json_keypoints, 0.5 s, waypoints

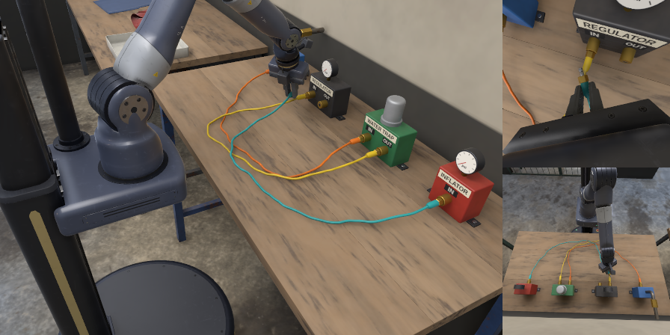R 591 147 73, 30 19 -94, 54 -84 0, 13. Base. Camera -51 -833 673, 36 70 -61, 89 -45 2
{"arm": {"points": [556.0, 124.0, 185.1, 582.4, 161.0, 72.8, 600.4, 133.2, 72.8]}, "base": [0.0, 0.0, 0.000]}

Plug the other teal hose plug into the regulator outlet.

{"arm": {"points": [559.0, 118.0, 183.9, 589.7, 147.8, 71.3, 600.4, 130.3, 71.5]}, "base": [-0.1, 0.0, 0.000]}
